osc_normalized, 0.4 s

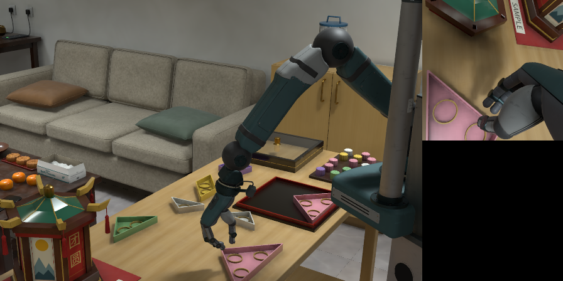R 181 487 78, -10 -37 -93, 25 89 -38, 14, tips 15 33 124, 21 61 125, 5 61 125. Base. Camera -998 1152 834, 84 -44 -33, -46 -89 1

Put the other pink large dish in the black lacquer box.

[0.006, -0.001, -0.079, 0.001, 0.000, -0.003, 0.72, 0.000, 0.000, 0.000, 0.000, 0.000, 0.000, 0.000, 0.000, 0.000, 0.000, 0.000, -0.001]
